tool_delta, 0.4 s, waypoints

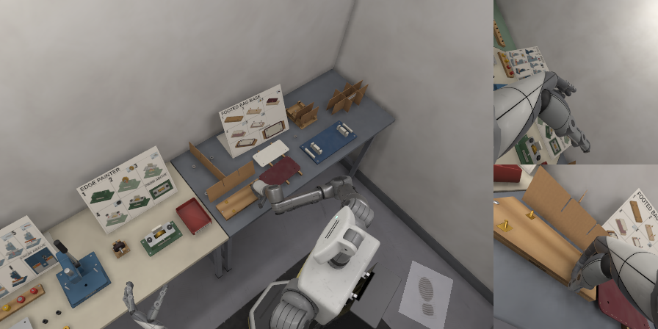R 130 1709 916, 3 99 11, -62 -7 78, 0, tips 19 46 122, 20 57 123, 7 47 73, -11 45 65. L -284 1247 306, 5 -17 98, 100 -2 -6, 104, tips 9 10 133, 25 -112 135, 7 -113 135, -11 -113 131. Base. Camera 1735, 4 84 54, 100 -4 0

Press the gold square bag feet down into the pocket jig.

R494500498t500502500i500498499m500500499r500500499 L500500500500500500500
